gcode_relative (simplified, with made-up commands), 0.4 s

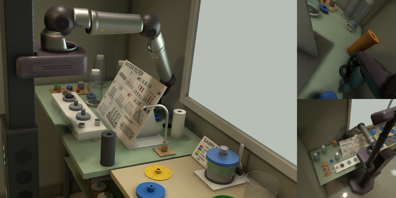R 591 181 6, 0 0 -100, 9 100 0, 38, tips 15 10 114, 15 83 115, 6 43 74, -10 40 66, -21 39 59. Base. Camera -294 -1384 744, 45 82 -35, 89 -45 8

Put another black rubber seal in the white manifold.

G91 G1 X-0.2 Y-0.2 Z0.2 A0.0 B0.0 C0.0 S38.4
